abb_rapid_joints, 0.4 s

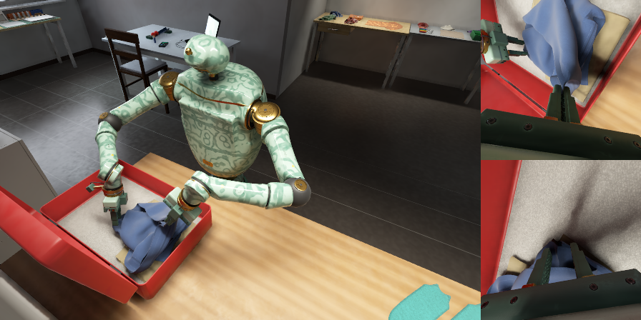R joints 77 29 -83 88 -145 86 83, 574 -123 50, 26 9 -96, -71 -66 -25, 33. L joints 75 50 -66 111 102 -78 85, 520 138 182, 27 -49 -83, -2 86 -51, 3. Torso joints 291. Base. Camera 838 605 895, -65 -40 -65, -55 84 3
T_ROB_R: MoveAbsJ [77.1,29.3,-83.4,87.7,-144.9,86.4,83.2], vmax, fine, tool0;
T_ROB_R: g_MoveTo 32.7;
T_ROB_L: MoveAbsJ [75.5,49.9,-66.4,111.4,102.0,-78.1,84.5], vmax, fine, tool0;
T_ROB_L: g_MoveTo 3.0;
Set_torso [291.1];
Set_base [0.0,0.0,0.0];

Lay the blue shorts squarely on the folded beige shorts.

T_ROB_R: MoveAbsJ [80.5,30.8,-82.8,90.3,-143.3,89.9,82.1], vmax, fine, tool0;
T_ROB_L: MoveAbsJ [75.4,50.0,-66.4,111.4,102.0,-78.0,84.4], vmax, fine, tool0;
T_ROB_L: g_MoveTo 0.6;
